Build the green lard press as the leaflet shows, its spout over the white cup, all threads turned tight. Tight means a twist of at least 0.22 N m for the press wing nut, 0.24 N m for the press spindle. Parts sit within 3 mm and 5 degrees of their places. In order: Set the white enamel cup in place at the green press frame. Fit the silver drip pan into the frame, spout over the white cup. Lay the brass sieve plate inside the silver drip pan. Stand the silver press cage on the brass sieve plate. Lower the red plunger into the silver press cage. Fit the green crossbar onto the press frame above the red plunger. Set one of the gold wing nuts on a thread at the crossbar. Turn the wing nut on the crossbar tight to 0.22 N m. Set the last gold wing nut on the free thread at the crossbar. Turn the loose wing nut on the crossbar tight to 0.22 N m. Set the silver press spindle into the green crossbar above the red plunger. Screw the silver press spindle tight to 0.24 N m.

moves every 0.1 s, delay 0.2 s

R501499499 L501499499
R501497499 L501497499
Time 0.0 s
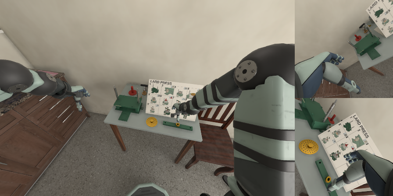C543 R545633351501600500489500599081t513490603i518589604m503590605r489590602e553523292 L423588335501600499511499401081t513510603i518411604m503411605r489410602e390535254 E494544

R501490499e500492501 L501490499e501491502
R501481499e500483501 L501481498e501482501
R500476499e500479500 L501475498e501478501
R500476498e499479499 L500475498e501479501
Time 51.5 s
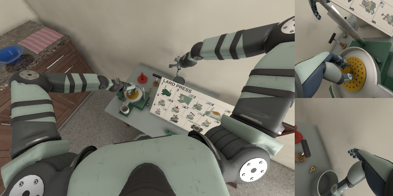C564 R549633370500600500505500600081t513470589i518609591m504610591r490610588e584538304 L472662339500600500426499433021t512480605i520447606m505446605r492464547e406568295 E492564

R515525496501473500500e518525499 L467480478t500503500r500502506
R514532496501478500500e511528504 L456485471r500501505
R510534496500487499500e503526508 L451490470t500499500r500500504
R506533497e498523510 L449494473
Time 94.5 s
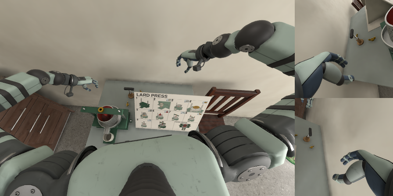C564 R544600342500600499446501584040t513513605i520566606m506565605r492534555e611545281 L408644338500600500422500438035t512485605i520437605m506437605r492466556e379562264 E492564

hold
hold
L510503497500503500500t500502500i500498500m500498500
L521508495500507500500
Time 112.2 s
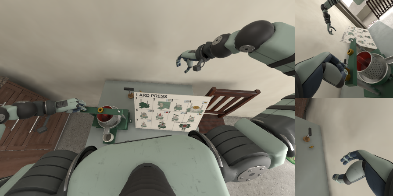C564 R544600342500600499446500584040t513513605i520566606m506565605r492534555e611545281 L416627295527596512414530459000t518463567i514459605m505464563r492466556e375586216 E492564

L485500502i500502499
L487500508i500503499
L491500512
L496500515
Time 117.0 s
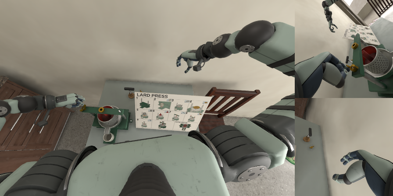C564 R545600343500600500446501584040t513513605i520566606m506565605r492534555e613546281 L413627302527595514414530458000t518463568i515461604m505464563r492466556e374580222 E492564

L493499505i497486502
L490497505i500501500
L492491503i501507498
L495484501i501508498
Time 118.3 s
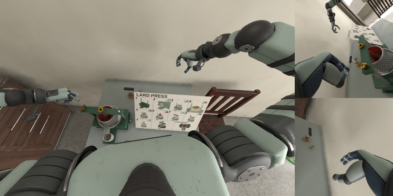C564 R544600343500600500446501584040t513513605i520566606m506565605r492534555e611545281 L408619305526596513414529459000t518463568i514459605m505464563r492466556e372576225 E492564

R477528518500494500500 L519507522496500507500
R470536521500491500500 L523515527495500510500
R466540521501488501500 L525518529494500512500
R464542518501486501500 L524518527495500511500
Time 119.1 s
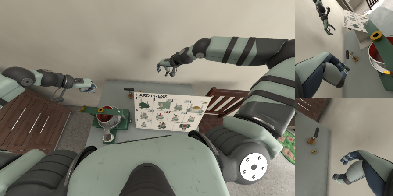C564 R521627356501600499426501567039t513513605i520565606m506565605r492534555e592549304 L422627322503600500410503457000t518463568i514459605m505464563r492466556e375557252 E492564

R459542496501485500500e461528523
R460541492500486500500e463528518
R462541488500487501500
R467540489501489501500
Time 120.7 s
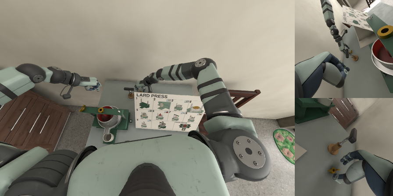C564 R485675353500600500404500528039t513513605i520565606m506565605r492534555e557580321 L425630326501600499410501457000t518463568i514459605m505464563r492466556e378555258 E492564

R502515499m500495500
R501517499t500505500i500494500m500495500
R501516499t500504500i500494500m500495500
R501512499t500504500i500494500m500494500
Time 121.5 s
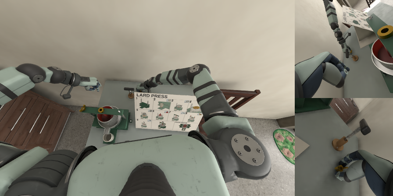C564 R485684353500600501405500532020t513521605i520553606m506555606r492534555e554587320 L425630326501600499410501457000t518463568i514459605m505464563r492466556e378555258 E492564

Rt500502499i500493499m500494499
Rt500504499i500496499m500499499
Rt501511497i499495498m499497498
Rt501518495i498494497m499495497r500500498
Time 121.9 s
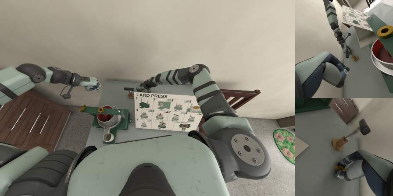C564 R485684353500600501405500532012t513523605i520546606m506548606r492534555e554587320 L425630326501600499410501457000t518463568i514459605m505464563r492466556e378555258 E492564

Rt502521493i498491496m499492496
Rt502519494r500500497
Ri498490496m500491496
Rr500500498
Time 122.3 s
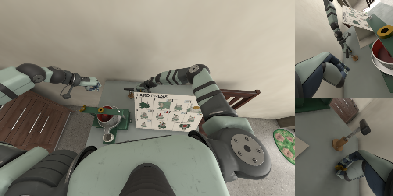C564 R485684353500600501405499532009t513526604i520546606m505549605r492534553e554587320 L426630326501600499410501457000t518463568i514459605m505464563r492466556e378555258 E492564

Rr500500498
R502499498
R502492498r500500498e505498500
R501482499
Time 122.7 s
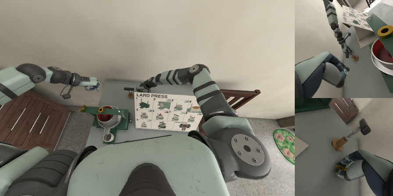C564 R485684353500600501405499532009t513526604i521546606m506549605r492534551e554587320 L426630326501600499410501457000t518463568i514459605m505464563r492466556e378555258 E492564

R501469499500498500500r500500498
R501458498500496500500
R499449498500494500500
R497443496500492500500r500501499
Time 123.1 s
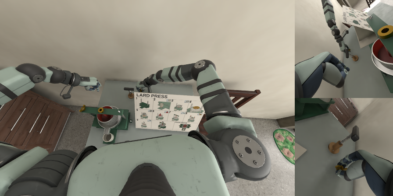C564 R485675352500600501405500530009t513526605i521546606m506549605r492534549e557582320 L425630325501600499410501457000t518463568i514459605m505464563r492466556e378555257 E492564

R495441493500491500500e506463498
R492441490500491500500
R486445485499490500500
R480451480499490500500r499501499
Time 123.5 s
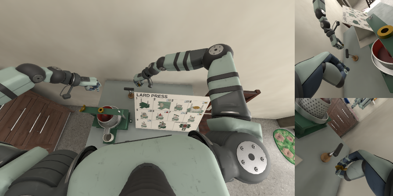C564 R483650351500600501402500519009t513526605i521546606m506549605r492535548e561565320 L425630325501600499410501457000t518463568i514459605m505464563r492466556e378555258 E492564

R474461474500490499500
R469470468500489500500
R468477461500489500500e479487497
R469478455500489500500e480489497
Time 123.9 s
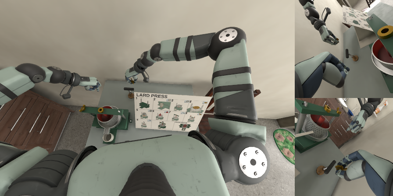C564 R473631342500600501400500503009t513526605i521546606m506549605r491536547e557551318 L425629326501600499410501457000t518463568i514459605m505464563r492466556e378555258 E492564

R477479450500490500500
R485479446499490500500
R494481446500491500500
R500483446500492501500
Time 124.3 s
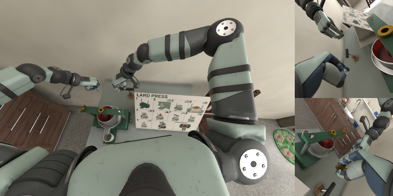C564 R461622322500600500401500487009t513526605i521546606m506549605r491536547e550545316 L426630326501600499410501457000t518463568i514459605m505464563r492466556e378555258 E492564

R503489452500493501500
R503496459499495500500e496496498
R502505470499496500500e493504501
R502513480500497500500e493508503
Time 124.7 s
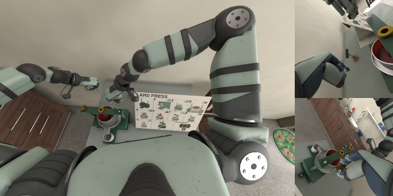C564 R460616303500600501403500477009t513526605i521546606m506549605r491536547e548538314 L426630326501600499410501457000t518463568i514459605m505464563r492466556e378555258 E492564

R502515489500498500500
R501512496
R501507499
R502503499
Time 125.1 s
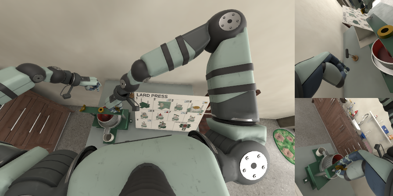C564 R461621293500600500404500473009t513526605i521546606m506549605r491536547e546540314 L426630326501600499410501457000t518463568i514459605m505464563r492466556e378555258 E492564

hold
hold
hold
R501501499501500501500
R501503499502500502500
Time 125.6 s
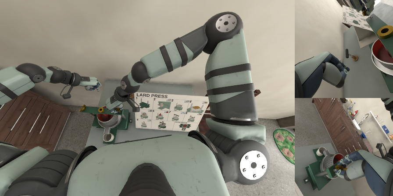C564 R461622293500600500404500473009t513526605i521546606m506549605r491536547e545541315 L426629326501600499410501457000t518463568i514459605m505464563r492466556e378555258 E492564

R501504499502500503500
R501505498
R501505499
R501505499
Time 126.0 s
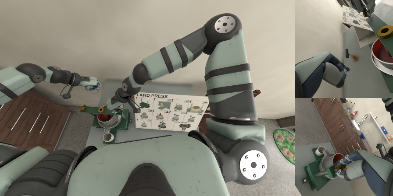C564 R460624293497600502404498473009t513526605i521546606m506549605r491536547e545542315 L426630326501600499410501457000t518463568i514459605m505464563r492466556e378555258 E492564

R501504499
R501504499
hold
hold
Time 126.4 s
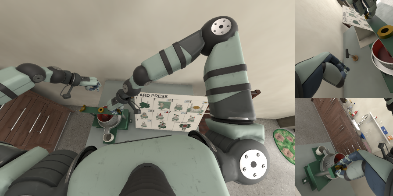C564 R460626293497600502404498473009t513526605i521546606m506549605r491536547e545544316 L426630326501600499410501457000t518463568i514459605m505464563r492466556e378555258 E492564

R501499499
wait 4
R501500499
Rt501509498i498495498m499495498
Rt500501500i500500501m500500501
Rt500499500i500501500m500501500
hold
R501496499t500500499i500501499m500501499
R501489499t500499500m500502500
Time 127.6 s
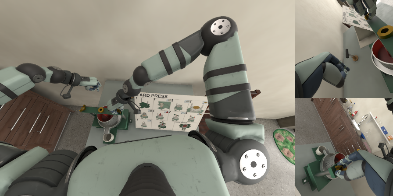C564 R460626293497600502404498473011t513524605i521547606m505549606r491536547e545544316 L426629326501600499410501457000t518463568i514459605m505464563r492466556e378555258 E492564

R500484499499500503500t500496500i500505500m500506500
R499485498497500508500t500493500i499512499m500509500r500499504
R498488498496500512500t500493500i499513500m500509500r501498505
R497492498495500514500t500496500i499509500r501498506
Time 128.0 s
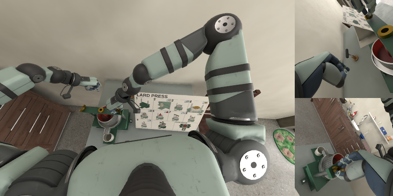C564 R460622293495600502404496473015t513522605i521548605m506552606r491536547e546542315 L426630326501600499410501457000t518463568i514459605m505464563r492466556e378555258 E492564

R497494498495500513500t500500499r500500505
R497495498496499510500t500501500r500500504
R498497498497499506500
R499498498499500503500
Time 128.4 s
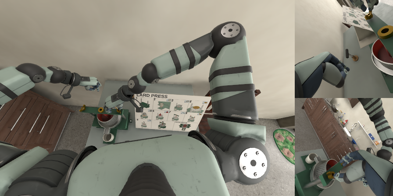C564 R458618292477597495406476474031t512517605i520560605m506561606r492534553e554548318 L426629326501600499410500457000t518463568i514459605m505464563r492466556e378555258 E492564

R501499498500500501500
hold
hold
hold
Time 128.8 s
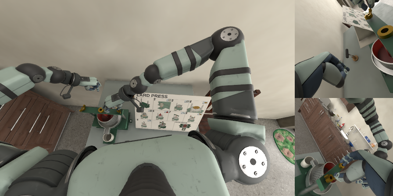C564 R457618292471596492408471474031t513517605i520561605m506561606r492534555e556551319 L426630326501600499410501457000t518463568i514459605m505464563r492466556e378555258 E492564

hold
hold
R502500499
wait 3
Rt504502500i500504500
Rt523512498i501519499m500510502r500499506
Rt540530488i502538493m500529502r499507528
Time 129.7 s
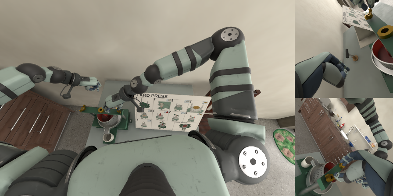C564 R457618292472596492408471474031t513518605i520561605m506561606r492534555e556551319 L426630326501600499410501457000t518463568i514459605m505464563r492466556e378555258 E492564

R501499499t541546474i502547484m499554490r496541545
Rt520554463i501537481m498555480r494579528
Rt498545466i500521485m498538480r495579502
Ri500509492m499514490r497550484
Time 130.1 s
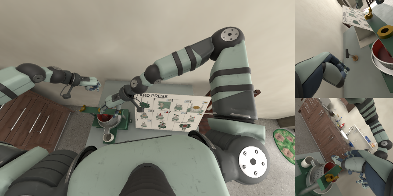C564 R457618292472596492408471474038t551541596i522595600m506589608r491539583e556551318 L426630326501600499410501457000t518463568i514459605m505464563r492466556e378555258 E492564

Rt494509492i499501500m499501499
Rt497497503i495481514m499480512r500497502
Rt494483510i492453522m499442513r501463514
Rt485471511i494434517m501419485r504427499
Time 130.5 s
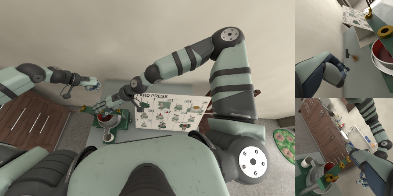C564 R457618292472596492408471474023t551585563i522617586m504625590r486617587e556551318 L426630326501600499410501457000t518463568i514459605m505464563r492466556e378555258 E492564

Rt475463503i498442505m502433463r506426468
Rt475467495i500465498m502467460r505453459
Rt482478494
Ri500497499
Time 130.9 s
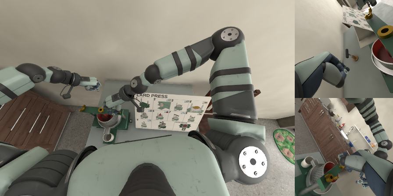C564 R457618292472596492408471474000t532554573i514549607m505539576r491539578e556551318 L426630326501600499410501457000t518463568i514459605m505464563r492466556e378555258 E492564

Rt495496498r500499495
R501504500t498499499i500498499r500500496
R500512500t498499499r500501496
R500516499
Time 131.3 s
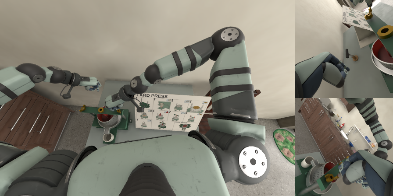C564 R457618292471596492408470474000t519538568i515541605m505537563r492533558e556551318 L426630326501600499410501457000t518463568i514459605m505464563r492466556e378555258 E492564

R501517499i500499500
R502513503i500498500
R502507510i500499500
R505502513i500501500
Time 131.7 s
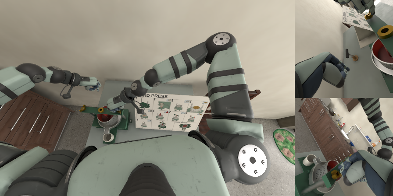C564 R457625292472596492408471474000t517537567i514540605m505537563r492534555e555555320 L426630326501600499410501457000t518463568i514459605m505464563r492466556e378555258 E492564

R509500512e511505500
R513500509
R517500505i500501500
R518499499
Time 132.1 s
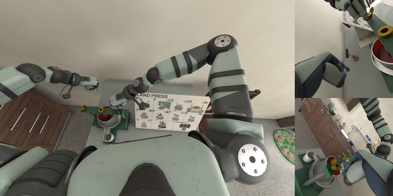C564 R458626297471596492408470474000t517537567i514540605m505537563r492534555e558557320 L426629326501600499410501457000t518463568i514459605m505464563r492466556e378555258 E492564

R517500492499500500500
R513500486
R507499483
R500499482
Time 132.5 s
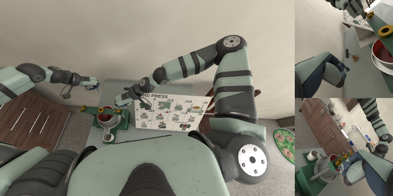C564 R465626296472596492408470474000t517537567i515540604m505537563r492534555e564557319 L426629326501600499410501457000t518463568i514459605m505464563r492466556e378555258 E492564

R494500484
R490500487i499502501
R486499492
R485499499
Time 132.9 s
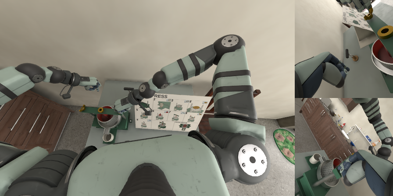C564 R464626290472596492408470474000t517537567i515538604m505537563r492534555e562557319 L425629326501600499410501457000t518463568i514459605m505464563r492466556e378555258 E492564

R486499505i499504501
R490500510i499505502
R494500514i499506502
R499500515
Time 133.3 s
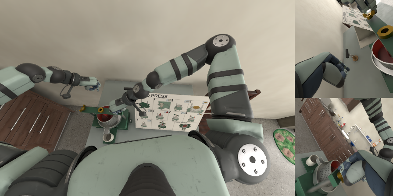C564 R458626291472596491408470474000t517537567i515538604m505537563r492534555e556557320 L425629326501600499410501457000t518463568i514459605m505464563r492466556e378555258 E492564

R505500515
R511500513
R516500508i500499500e516502499
R518500502e518503499
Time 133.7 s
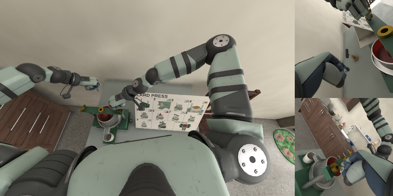C564 R458626297471595491408470474000t517537567i514544606m505537563r492534555e556557320 L426629326501600499410501457000t518463568i514459605m505464563r492466556e378555258 E492564

R518500496i500496499
R515500490
R511500485i501494498
R505500481i500496499
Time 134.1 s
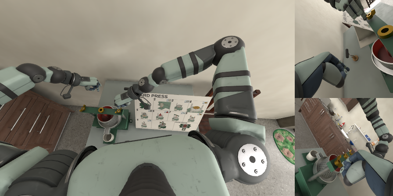C564 R464627297471595492408470474000t517537567i514546606m505537563r492534555e563558319 L426630326501600499410501457000t518463568i514459605m505464563r492466556e378555258 E492564

R499499480i500496499
R493499483
R488499488i500498499
R485500494
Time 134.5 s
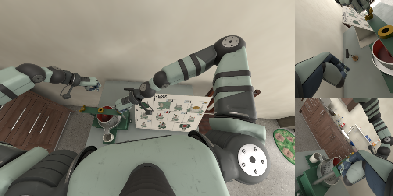C564 R465627292472596492408470474000t517537567i514540605m505537563r492534555e563558319 L425630325501600499410500457000t518463568i514459605m505464563r492466556e378555257 E492564

R485500500
R487500506
R491499511
R496499514i499504502
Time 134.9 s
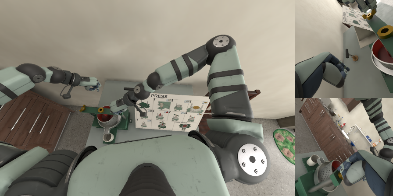C564 R459627290472596492408470474000t517537567i515535602m505537563r492534555e556558320 L425630326501600499410501457000t518463568i514459605m505464563r492466556e378555258 E492564

R502499516i499504502
R508500516i499504501
R513500513i499504501
R517500507
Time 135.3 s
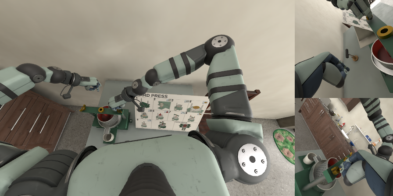C564 R457627296471595491408470474000t517537567i514540605m505537563r492534555e556558320 L426630326501600499410501457000t518463568i514459605m505464563r492466556e378555258 E492564

R519500501e517502498
R517501494e513502498
R515501487e511502499
R510500484
